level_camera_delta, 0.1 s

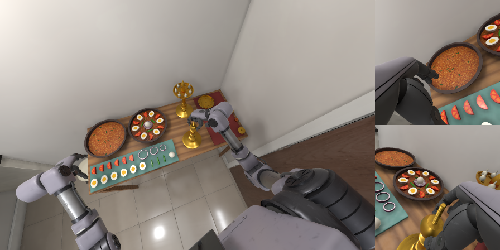R 38 677 315, -19 95 -24, -74 2 68, 22, tips 15 20 124, 23 71 126, 5 45 63, -12 43 56, -28 41 50. L -538 681 82, 6 100 -4, 47 -7 -88, 96, tips 15 12 123, 26 -105 124, 5 -106 125, -16 -106 122, -40 -102 103. Base. Camera 1744, 0 90 43, 100 0 0

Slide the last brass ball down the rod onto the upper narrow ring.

R500522500500500500485t505531490i497469488m500500500r500500500l500500500 L500500500t500500500 B500500500
